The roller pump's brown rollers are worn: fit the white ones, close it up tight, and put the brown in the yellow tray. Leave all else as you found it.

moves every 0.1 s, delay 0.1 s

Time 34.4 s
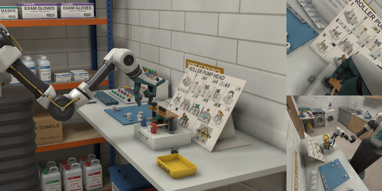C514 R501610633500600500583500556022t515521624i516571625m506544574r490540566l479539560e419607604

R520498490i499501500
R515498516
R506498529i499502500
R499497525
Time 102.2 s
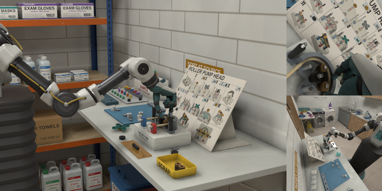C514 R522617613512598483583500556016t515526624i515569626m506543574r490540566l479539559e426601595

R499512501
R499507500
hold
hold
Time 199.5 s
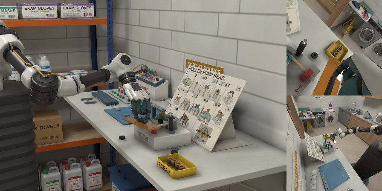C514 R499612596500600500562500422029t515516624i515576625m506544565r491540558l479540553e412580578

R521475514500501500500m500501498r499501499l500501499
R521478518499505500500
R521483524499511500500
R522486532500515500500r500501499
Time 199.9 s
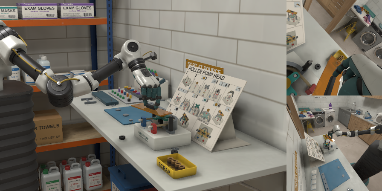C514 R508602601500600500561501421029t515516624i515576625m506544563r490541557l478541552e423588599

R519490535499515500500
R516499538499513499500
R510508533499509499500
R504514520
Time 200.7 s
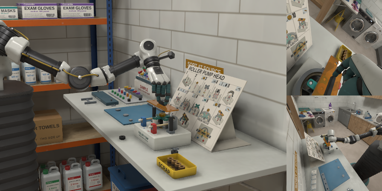C514 R519604620500600500541500409029t515516624i515576625m506545562r490542556l478542551e433584634

hold
hold
hold
R498498500500501500500
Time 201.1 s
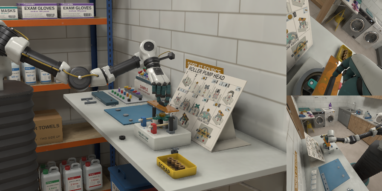C514 R519605620500600500542500409029t515516624i515576625m506545562r490542556l478542551e433584634

R498498499
R498498499
R498499498
R498501499
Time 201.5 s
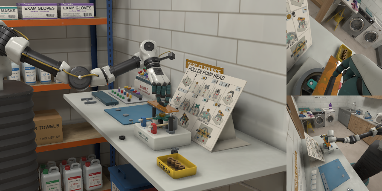C514 R519605620500600500541500409029t515516624i515576625m506545562r490542556l478542551e433584634

R498503500
R498504500
R498504500
R498502500
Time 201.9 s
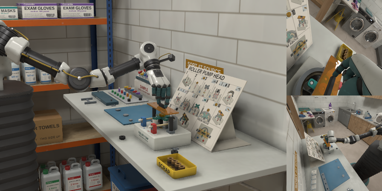C514 R519607620500600500541500409029t515516624i515576625m506545562r490542556l478542551e432585634

hold
hold
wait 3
R497497500
hold
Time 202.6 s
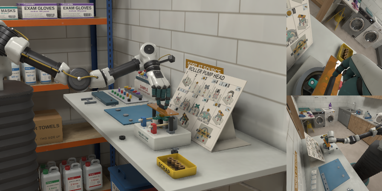C514 R519608620500600500541500409029t515516624i515576625m506545562r490542556l478542551e432585633

hold
hold
R498500500
R498502499
R498503499
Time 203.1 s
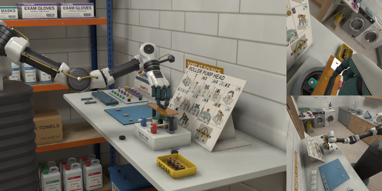C514 R519608620500600500541500409029t515516624i515576625m506545562r490542556l478542551e432585633

R498503500
R498503500
R498502501
hold
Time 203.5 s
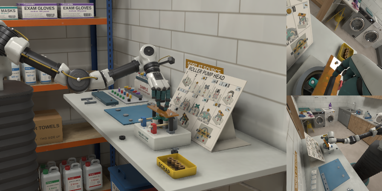C514 R519610619500600500541500409029t515516624i515576625m506545562r490542556l478542551e432586633

hold
R499501501
R499500501
R498500502
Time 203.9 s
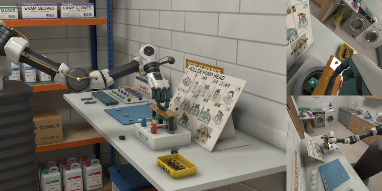C514 R519610619500600500541500409029t515516624i515576625m506545562r490542556l478542551e432586633

hold
R497500501
hold
R497497499
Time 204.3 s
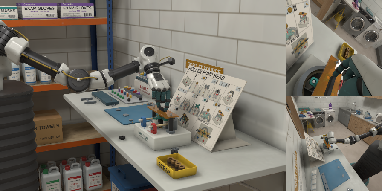C514 R519610620499600500541500409029t515516624i515576625m506545562r490542556l478542551e432586633

R498497498
hold
R499498500
R499498501
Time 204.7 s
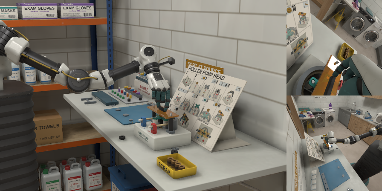C514 R519610619500600500541500409029t515516624i515576626m506545562r490542556l478542551e432586633

hold
R498498501
R498499501
hold
R498499500
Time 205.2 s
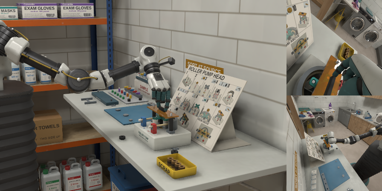C514 R519610620500600500541500409029t515516624i515576626m506545562r490542556l478542551e432586633

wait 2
R498498500t500509499i501491499
Rt499500500i500500501
Rt500498500i500502500
R498496500t500496500i500504500
R498490500
R497484499m500500501r500500501
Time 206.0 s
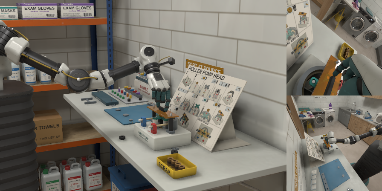C514 R519610620499600500541500409034t515513624i515579626m506545562r490542556l478542551e432586633

R491486493500498499500m500499505r500499502l500498504
R483492485500496500500t500501500m500499506r500499506l500499503
R473501478500491500500t500501500m500500506r500499504l500499506
R467506475500488500500m500500506l501499504
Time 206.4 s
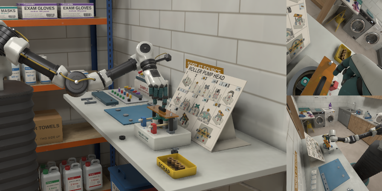C514 R515606616500600500544500410035t515512624i515581626m506544568r490541560l478540554e430588628

R463510479500485500500m500500505r500500502l501499504
R463512490500484500500
R464514499501483500500m500500502r500500502
R462520509501481501500r500500502
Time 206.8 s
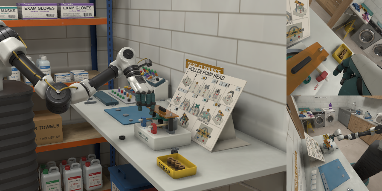C514 R500611609501600499563499422035t515513624i515581626m506544573r490540563l479539559e418596601

R458526521500478501500r500500502
R458533529501477501500r500500502
R463535530501479501500
R473532523501485501500
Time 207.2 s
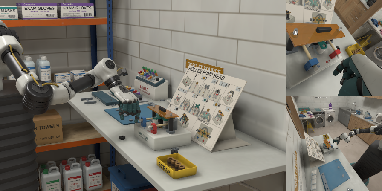C514 R483623617501600499583499445035t515513624i515581626m506543574r490540565l479539559e405589577

R482527515501490501500
R490517507
R496508503500498500500
hold
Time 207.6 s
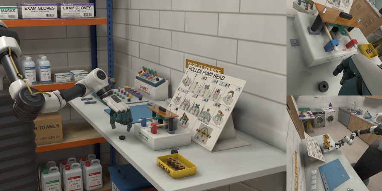C514 R477633622500600500590500456035t515513624i515581626m506543574r490540566l479539559e396595577

hold
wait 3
R501499502
hold
hold
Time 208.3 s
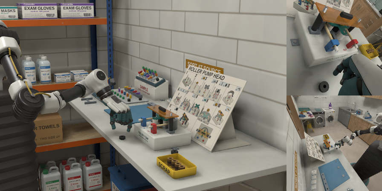C514 R477633622500600500590500456035t515513624i515581626m506543574r490540566l479539559e396596577

R500499502
hold
Rt500503500i500497500
R500506501t500505500i500495500
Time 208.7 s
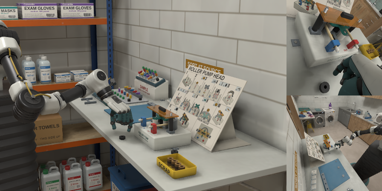C514 R477633622500600500590500456035t515513624i515581626m506543574r490540566l479539559e396597578

R501514501i500495500
R500519501t500504500i500494500
R500518501t500504500
R500512501t500501500i500497499
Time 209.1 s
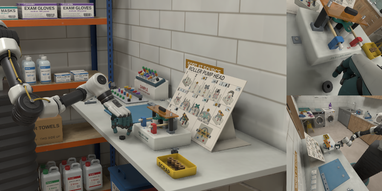C514 R477639622500600500590500456027t515518624i515575626m506543574r490540566l479539559e393602581

R500504501t500507499i500492498m500500499r500500499l500500499
Rt500502500i499500500m499500500r500500501l500500501
hold
Rt500502500i500499500m500500501r500500501l500500501
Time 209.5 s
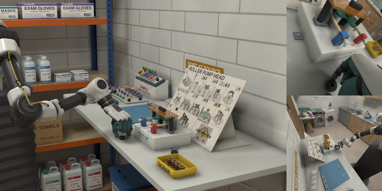C514 R477642622500600500590500456019t515523624i515569625m506543574r490540566l479539559e391604583

Rt500504500i500494500
Rt500505500
Rt500504500i500495500
Rt500504500i501494500
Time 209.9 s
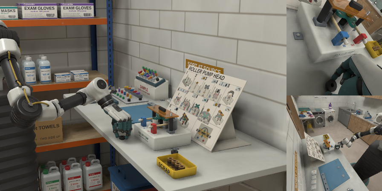C514 R477642622500600500590500456015t515526624i515567626m506543574r490540567l479539560e391604583

Rt500504500
Rt500505499i500495499m500500499r500500499l500500499
Rt501511497i501489496m500500497r500500497l501500497
Rt501517495i502483494
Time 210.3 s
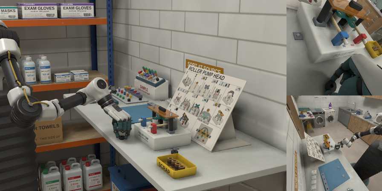C514 R477642622500600500590500456012t515527625i515564626m506543574r490540566l478539560e392604583

R500490502i503484494m500500497r500500497l501501497
R500479503t501518495i503483495m500500497r500500497l501500497
R502464510m500500497r500500497l500500498
R504453519m500500497r500500497l500500498
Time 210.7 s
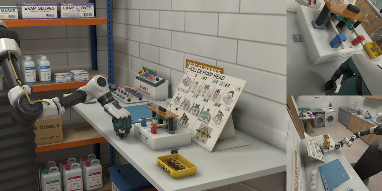C514 R478638622500600500590500456010t515528624i516563625m506544570r490540562l479540556e393602582

R507451528500498500500
R510454533500496501500t502518495i502483494m500500497r500501497l500501498
R512463531500486501500
R513471525500474500500m500500497l500501498
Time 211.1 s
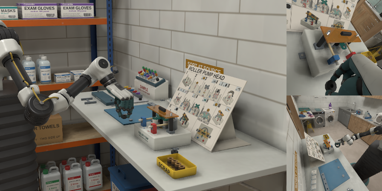C514 R481619632500600500591500458010t515528624i515563626m507544567r490540559l479540554e402606595

R514476517500466499500m500500497r499501498
R514480511500465500500
R514483508500465500500
R516485506501465500500m500501499r500502499l500501499
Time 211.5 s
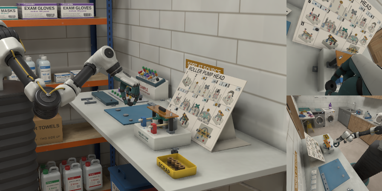C514 R487609640500600499600500500010t515528624i515563626m507544563r490542557l478541552e410596589

R517486504501465500500
R519488502501465500500
R520489499501465500500
R521490497501465500500
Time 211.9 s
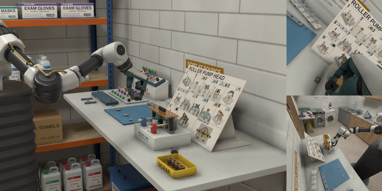C514 R494604641499600499587501549011t515528624i515563626m507545563r490543556l478542551e414579579

R523491495501465500500
R524492494501464499500
R524494495500468499500
R523496497500473499500
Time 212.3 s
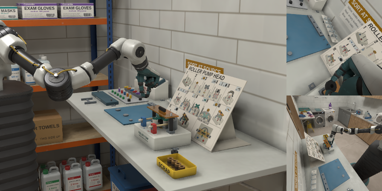C514 R504601638499600500553500585011t515528624i515563626m507545563r490543556l478542551e423580591

R514498501500483500500
R505499502499491500500
R500499500499497499500
hold
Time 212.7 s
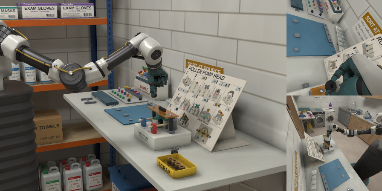C514 R511601638499600500528500596011t515528624i515563626m507545562r490543556l478542551e432577607

hold
hold
hold
hold
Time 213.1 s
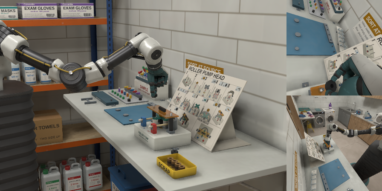C514 R511601638500600500527500596011t515528624i515563626m507545562r490543556l478542551e432577608

R497498500
R496497499
hold
hold
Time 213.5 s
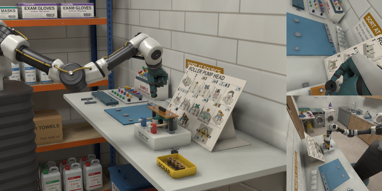C514 R511601638500600500527500596011t515528624i515563626m507545562r490543556l478542551e432577607

hold
R499504501
R499510501
R499513501
